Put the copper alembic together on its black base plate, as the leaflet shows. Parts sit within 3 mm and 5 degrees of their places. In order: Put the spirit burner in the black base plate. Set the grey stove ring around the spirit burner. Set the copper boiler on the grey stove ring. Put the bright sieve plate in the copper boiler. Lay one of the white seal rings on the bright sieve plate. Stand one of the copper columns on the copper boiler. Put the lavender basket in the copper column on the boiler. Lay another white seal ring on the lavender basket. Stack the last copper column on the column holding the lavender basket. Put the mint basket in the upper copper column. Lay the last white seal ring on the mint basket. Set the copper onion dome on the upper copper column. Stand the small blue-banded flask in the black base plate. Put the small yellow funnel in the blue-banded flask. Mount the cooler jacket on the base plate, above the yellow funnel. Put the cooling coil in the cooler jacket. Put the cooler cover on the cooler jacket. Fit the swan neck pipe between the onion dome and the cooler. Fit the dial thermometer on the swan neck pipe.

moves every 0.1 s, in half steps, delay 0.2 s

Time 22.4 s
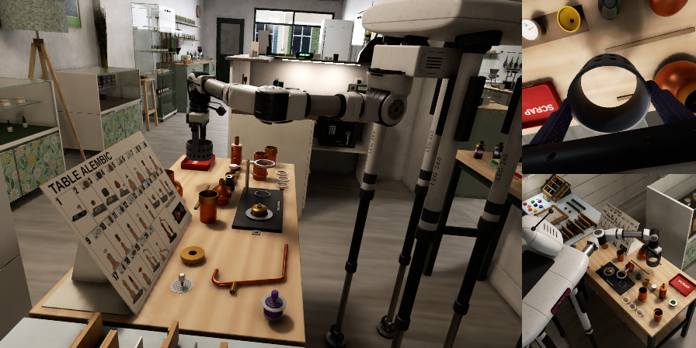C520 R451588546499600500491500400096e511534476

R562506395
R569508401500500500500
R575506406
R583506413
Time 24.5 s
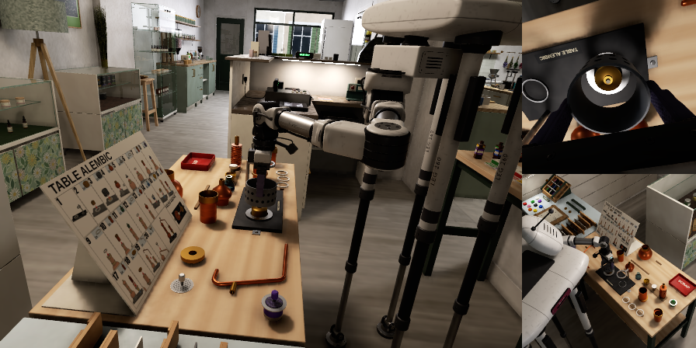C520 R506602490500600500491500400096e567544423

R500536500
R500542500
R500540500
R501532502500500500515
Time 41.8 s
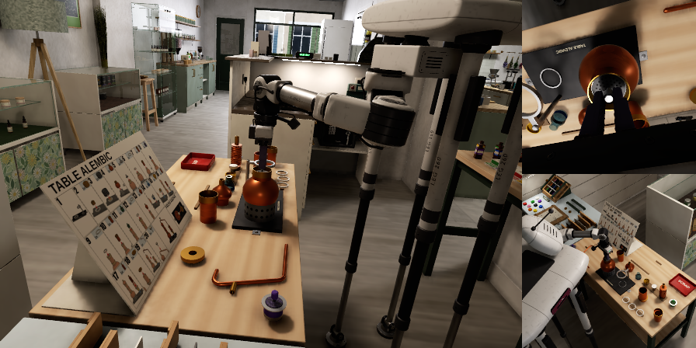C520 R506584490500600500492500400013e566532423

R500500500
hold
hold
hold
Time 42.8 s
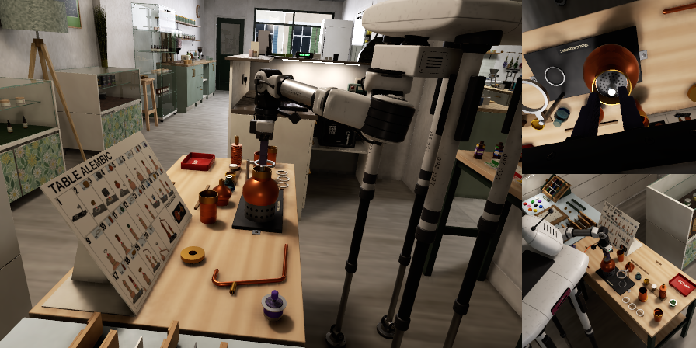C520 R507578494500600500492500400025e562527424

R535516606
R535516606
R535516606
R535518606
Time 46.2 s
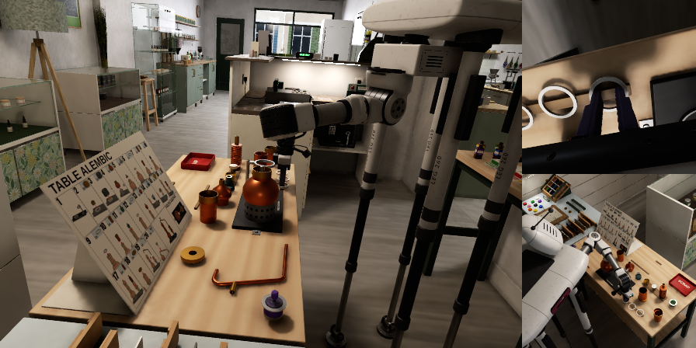C520 R529625557500600500492500400018e514544470

R497420492e505464484
R495402484
R489394468
R486396453
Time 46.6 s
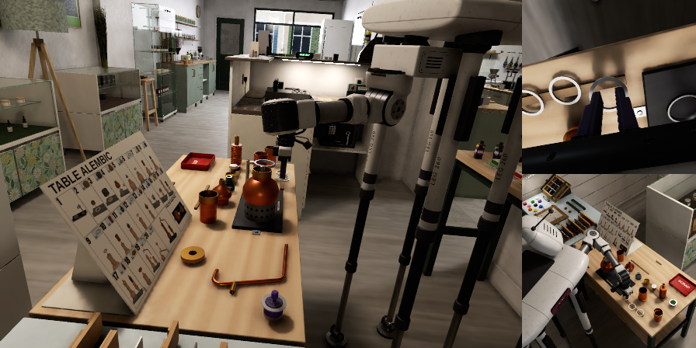C520 R528611556500600500492500400018e515537467

R479406436
R474418423
R471432410
R468444402
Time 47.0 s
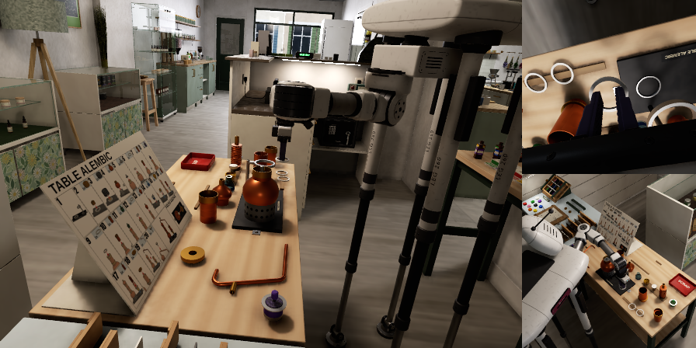C520 R524592544500600500492500400018e524526453

R466454396e590492420
R465460394e591496429
R465462394498500501500e590500437
R465460394
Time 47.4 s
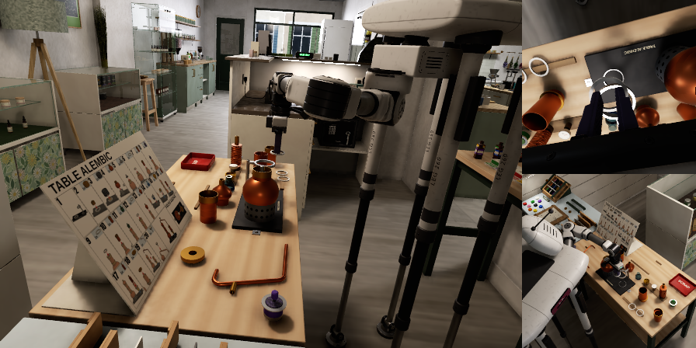C520 R518581524500600501492501400018e542523436

R465460394
R466464396
R466482399
R469502406
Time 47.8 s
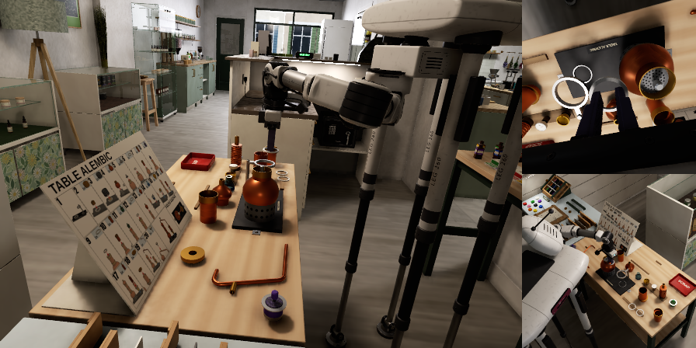C520 R510574504500600501492501400018e559523426

R480526438
R492538471
R498530494
hold
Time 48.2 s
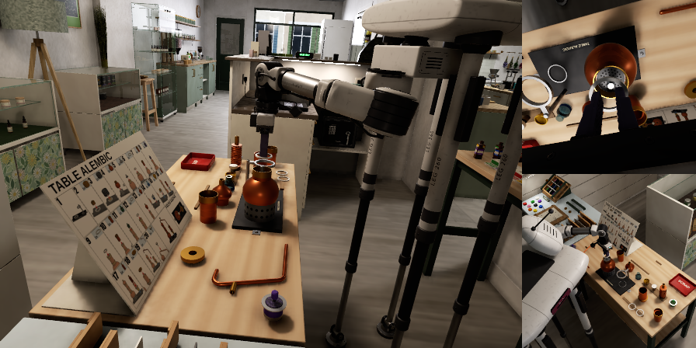C520 R506577490500600501492501400018e567527423

hold
hold
R500508503
R498516501
R498522501
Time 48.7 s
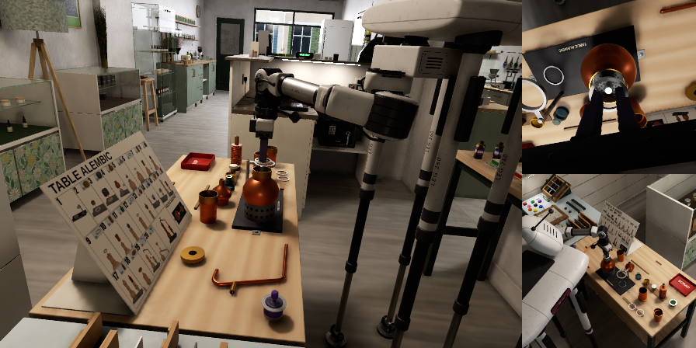C520 R506578490500600500492500400018e567528423

R500524500
R500528500
R500530500
R500528500
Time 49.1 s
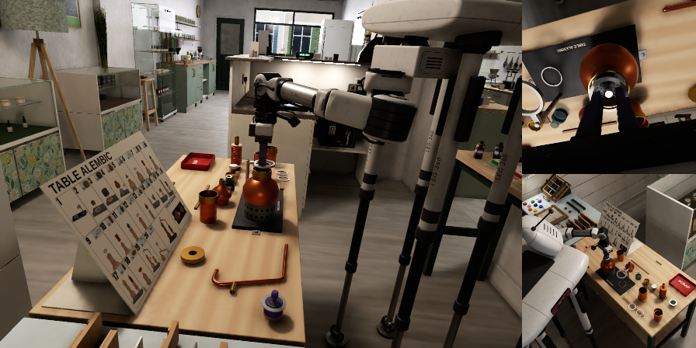C520 R506584490500600500492500400018e567530423

R500524500
R500514500
hold
hold
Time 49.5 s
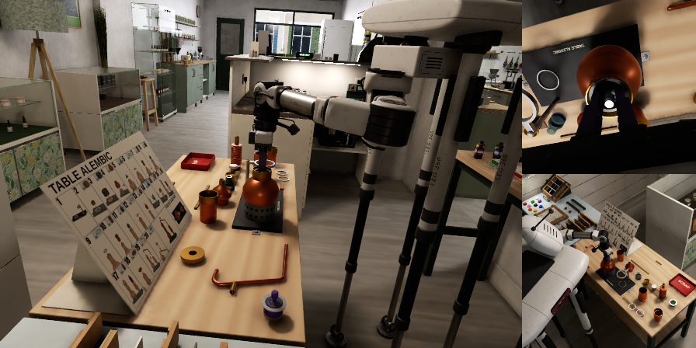C520 R506588490500600500492500400018e567532422

R500500500500500500497
hold
R500502500
hold
hold
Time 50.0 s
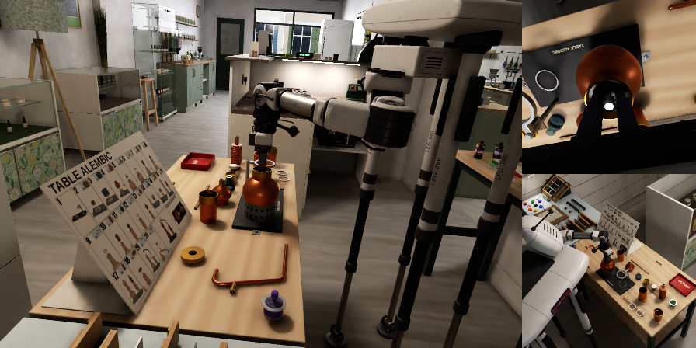C520 R506589490500600500492500400015e567532422

hold
R500476500
R494454499500500500540
R472442496500500500540
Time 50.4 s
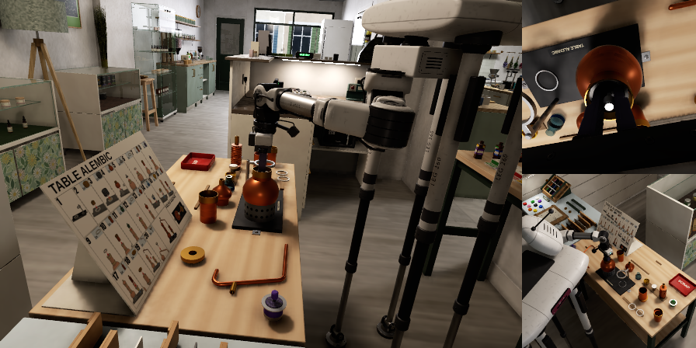C520 R506588490500600500492500400015e567532422

R445450488499500498540
R414482484499500498540
R394514480500500500540
R386534479500500500540
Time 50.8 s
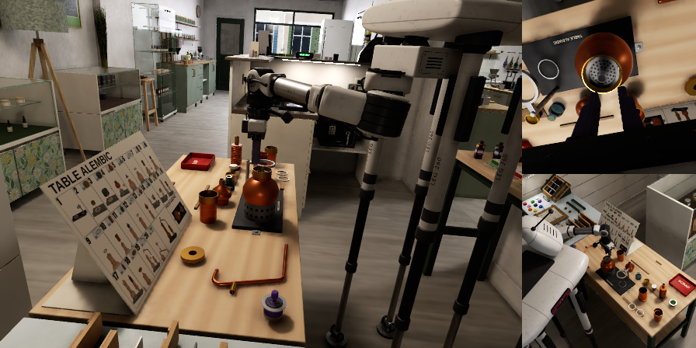C520 R496578489500600500492500400039e561527425

R388540478
R396554479
R411568483
R442568488
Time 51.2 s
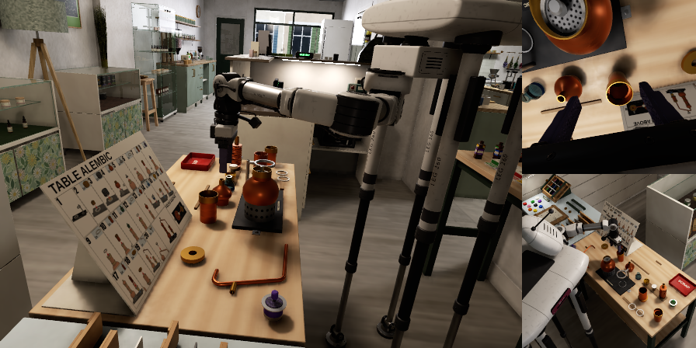C520 R474586485501600500492500400079e547530432

R474558494
R494536499
hold
R500502500
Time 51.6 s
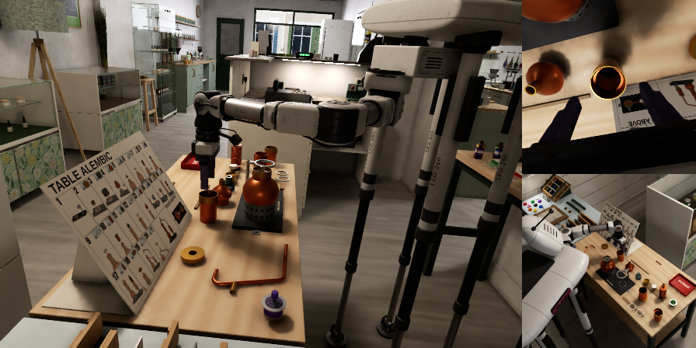C520 R466597483500600500492500400079e543536435

hold
hold
R500514500
R501528502
R503542500e504530499
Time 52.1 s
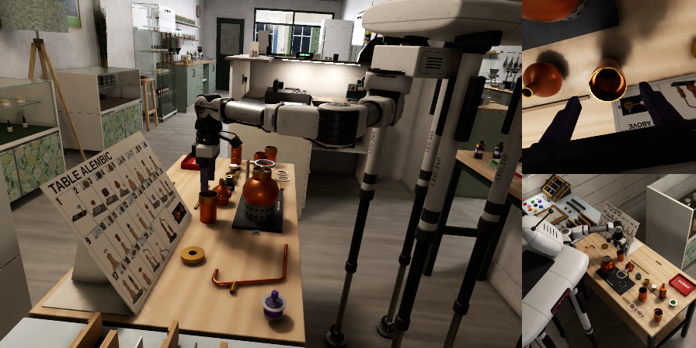C520 R466598483500600500492500400079e543536434

R503546500
R501542502
R498534501
R499516498
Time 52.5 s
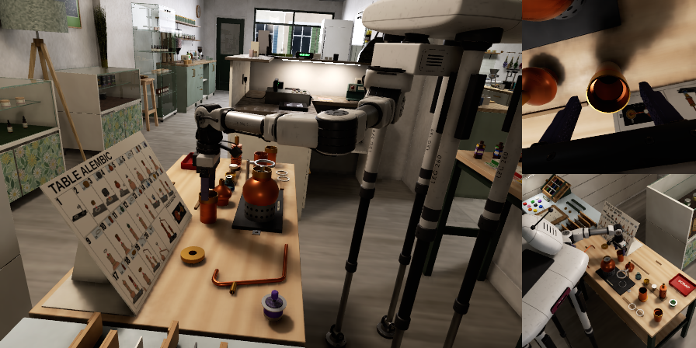C520 R467607484500600500492500400079e543542435

R500506500
hold
R501500502500500500472
hold
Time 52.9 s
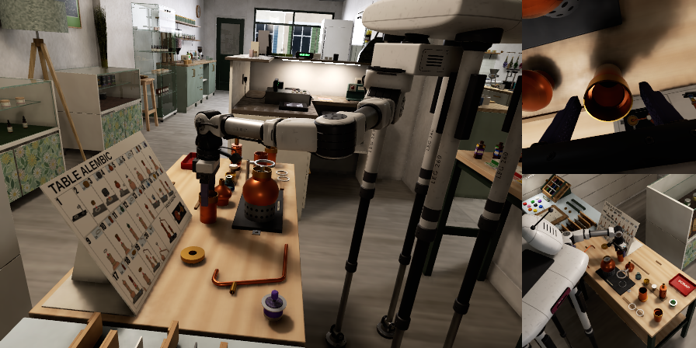C520 R466609484500600500492500400079e543543435

hold
hold
hold
hold
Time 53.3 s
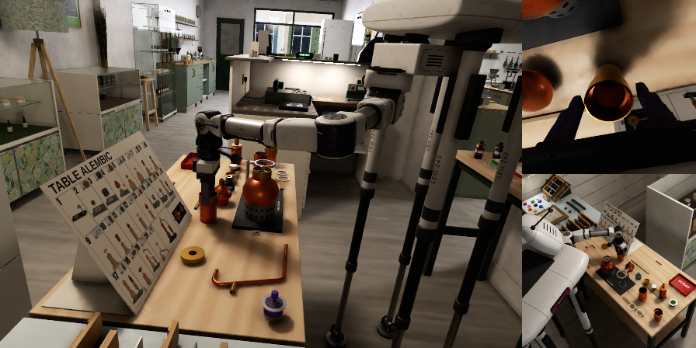C520 R467609484500600500492500400058e543543435

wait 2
R499480498500500500490
R499456498
R500422500
R502400499
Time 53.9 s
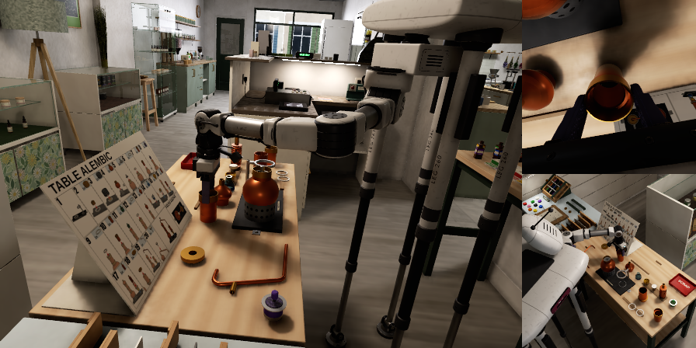C520 R466605484500600500492500400058e543541435

R503386500
R508386501
R524390505
R542398507
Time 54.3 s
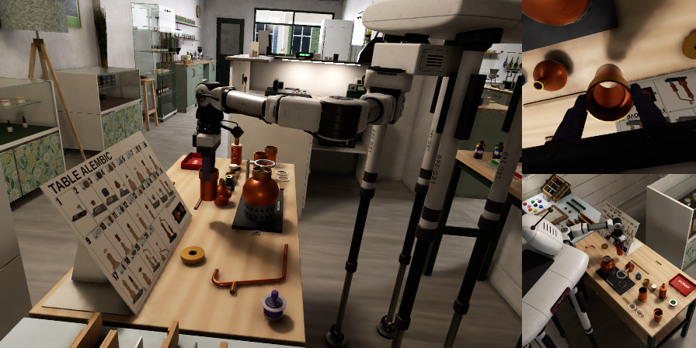C520 R467584484500600500492500400058e544530434

R565412512
R585428515
R597446518e556482472
R605460518
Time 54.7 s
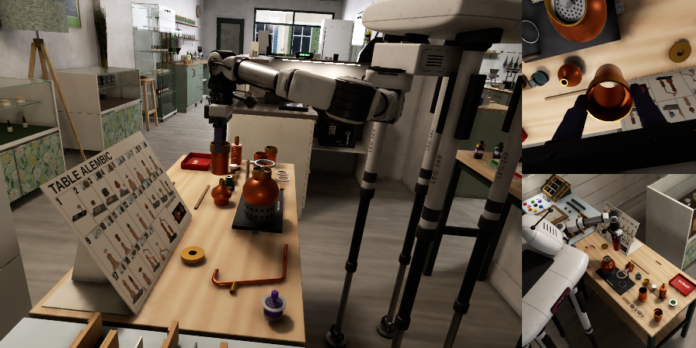C520 R479566486500600500492500400058e551520431

R606470520e568468475
R602476518e572454480
R578494515e555466487
R547514510
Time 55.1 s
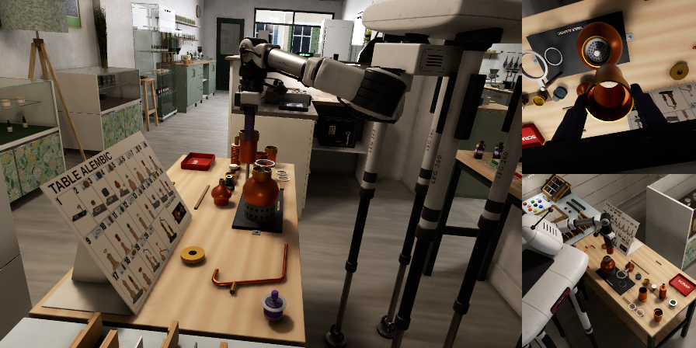C520 R500559489500600499492499400058e564514426

R518518504
hold
hold
R501500502
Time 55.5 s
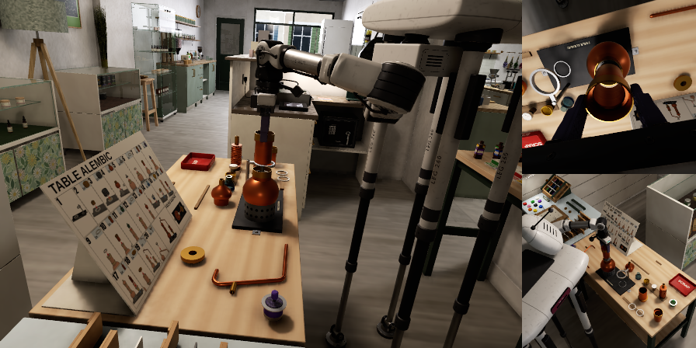C520 R506561490500600500492500400058e568514424

hold
R500504500
R498510501
R498516501
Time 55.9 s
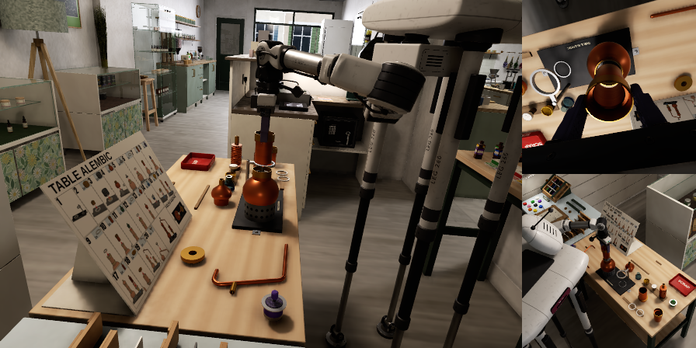C520 R506562490500600500492500400058e568514424

R500520500
R500522500
R500524500
R500524500
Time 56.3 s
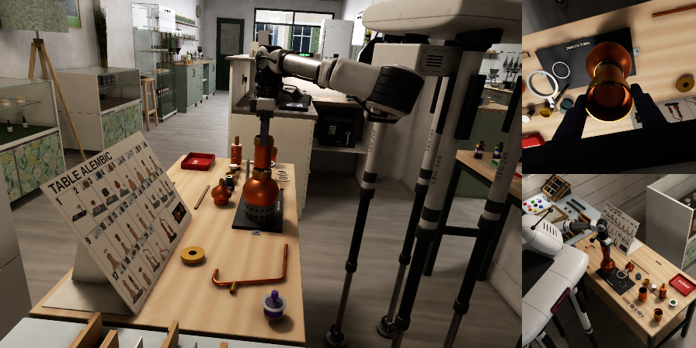C520 R506565490500600500492500400058e567516424

R500522500
R500518500500500500516
hold
hold
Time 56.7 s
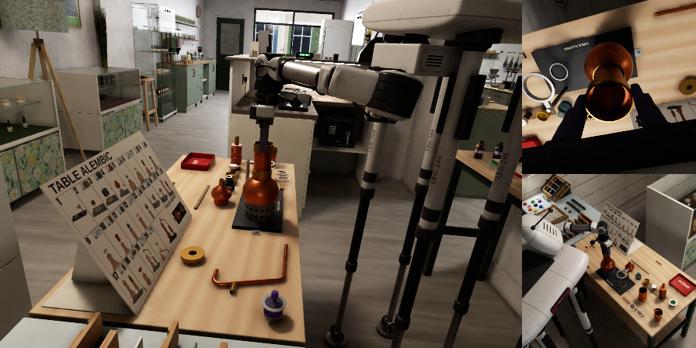C520 R506570490500600500492500400058e567518424

hold
hold
hold
hold
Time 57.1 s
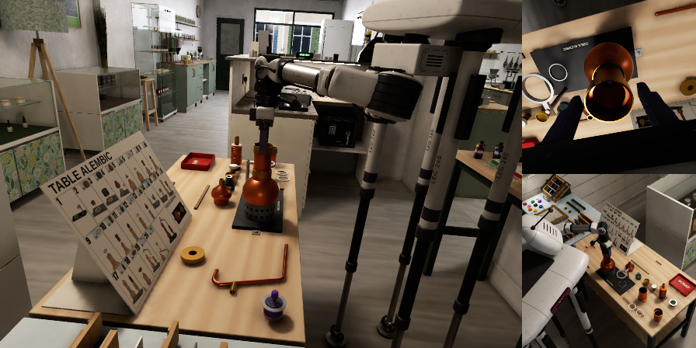C520 R506570490500600500492500400074e567518424

hold
R500478500
R502454496500500500462
R502430476500494500500
R505428452500486500500
R505462422500478500500
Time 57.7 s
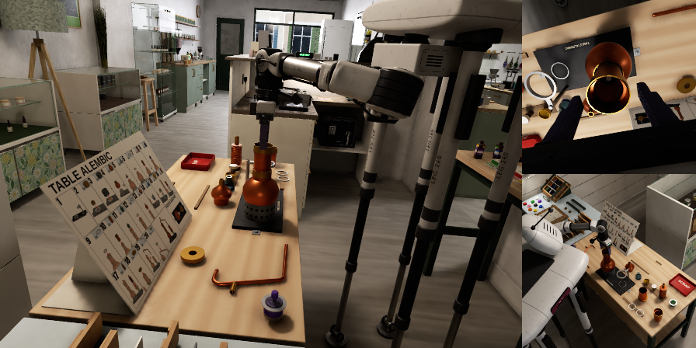C520 R506563489500600500493500400074e569515424

R507506401500472500500
R508536388500468500500
R509544387500466500500
R509546390500468500500
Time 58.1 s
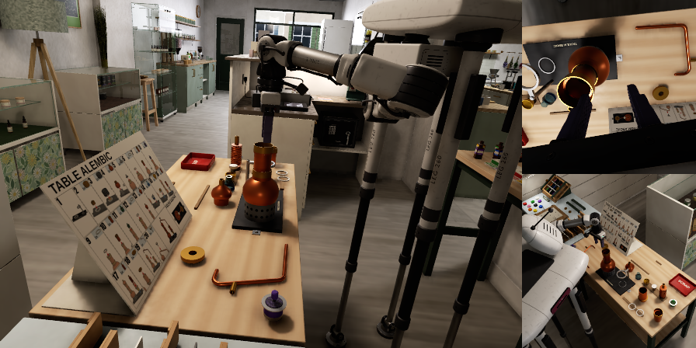C520 R507560471500600500511500401036e582516421

R509546390500468500500
R509546390498468501500
R509546390497468500500
R507544391497468500500
